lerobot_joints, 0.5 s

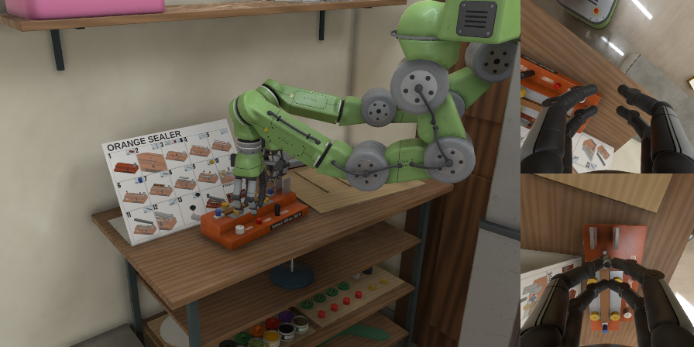R joints -33 39 36 27 134 127 -11, 569 120 131, -1 -2 -100, -100 2 1, 8, tips 18 -11 146, 18 13 146, -18 6 146, -18 -5 146. L joints 25 -27 89 55 108 161 19, 426 359 161, 0 0 -100, -42 91 0, 28, tips 18 22 147, 18 -22 146, -18 -22 147, -18 22 147. Torso joints 716. Base. Camera -373 1157 716, 64 -67 -38, -73 -69 -1
{"right_j1.pos": -33.2, "right_j2.pos": 38.8, "right_j3.pos": 35.6, "right_j4.pos": 26.7, "right_j5.pos": 134.2, "right_j6.pos": 127.4, "right_j7.pos": -11.0, "right_grip.pos": 6, "right_thumb_x.pos": 18.4, "right_thumb_y.pos": -11.4, "right_thumb_z.pos": 146.0, "right_index_x.pos": 18.4, "right_index_y.pos": 12.7, "right_index_z.pos": 145.9, "right_middle_x.pos": -18.4, "right_middle_y.pos": 6.5, "right_middle_z.pos": 145.7, "right_ring_x.pos": -18.4, "right_ring_y.pos": -4.7, "right_ring_z.pos": 146.0, "left_j1.pos": 24.8, "left_j2.pos": -26.6, "left_j3.pos": 89.2, "left_j4.pos": 54.8, "left_j5.pos": 108.4, "left_j6.pos": 160.9, "left_j7.pos": 18.9, "left_grip.pos": 22, "left_thumb_x.pos": 18.3, "left_thumb_y.pos": 22.2, "left_thumb_z.pos": 146.7, "left_index_x.pos": 18.4, "left_index_y.pos": -21.8, "left_index_z.pos": 146.2, "left_middle_x.pos": -18.4, "left_middle_y.pos": -22.3, "left_middle_z.pos": 146.5, "left_ring_x.pos": -18.4, "left_ring_y.pos": 22.3, "left_ring_z.pos": 146.6, "t1.pos": 715.6, "forward.pos": 0.0, "left.pos": 0.0, "turn_left.pos": 0.0}

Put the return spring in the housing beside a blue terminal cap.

{"right_j1.pos": -33.1, "right_j2.pos": 38.5, "right_j3.pos": 34.4, "right_j4.pos": 26.3, "right_j5.pos": 137.5, "right_j6.pos": 122.8, "right_j7.pos": -8.5, "right_grip.pos": 0, "right_thumb_x.pos": 18.4, "right_thumb_y.pos": -2.7, "right_thumb_z.pos": 142.5, "right_index_x.pos": 18.4, "right_index_y.pos": 0.3, "right_index_z.pos": 140.7, "right_middle_x.pos": -18.4, "right_middle_y.pos": -4.7, "right_middle_z.pos": 140.3, "right_ring_x.pos": -18.4, "right_ring_y.pos": 7.3, "right_ring_z.pos": 140.6, "left_j1.pos": 24.8, "left_j2.pos": -26.5, "left_j3.pos": 89.2, "left_j4.pos": 54.7, "left_j5.pos": 108.5, "left_j6.pos": 160.9, "left_j7.pos": 18.8, "left_grip.pos": 23, "left_thumb_x.pos": 18.3, "left_thumb_y.pos": 22.9, "left_thumb_z.pos": 147.0, "left_index_x.pos": 18.4, "left_index_y.pos": -21.9, "left_index_z.pos": 146.2, "left_middle_x.pos": -18.4, "left_middle_y.pos": -22.2, "left_middle_z.pos": 146.6, "left_ring_x.pos": -18.4, "left_ring_y.pos": 22.2, "left_ring_z.pos": 146.7, "t1.pos": 715.6, "forward.pos": -0.1, "left.pos": 0.1, "turn_left.pos": 0.0}
